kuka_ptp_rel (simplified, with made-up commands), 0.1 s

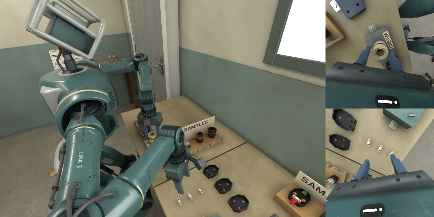R joints 94 102 -106 139 -110 82 -91, 278 -397 80, 12 -13 -98, -76 -65 0, 60. L joints 96 -5 -103 106 -88 75 160, 278 -97 76, 0 0 -100, -77 64 -1, 52. Torso joints 339. Base. Camera 103 -684 598, 33 79 -53, 90 -43 -8

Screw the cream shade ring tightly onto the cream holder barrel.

L: PTP_REL {A1 0.01, A2 -0.03, A3 0.01, A4 0.07, A5 -0.03, A6 0.00, A7 0.36}
L: GRIP(53.0)
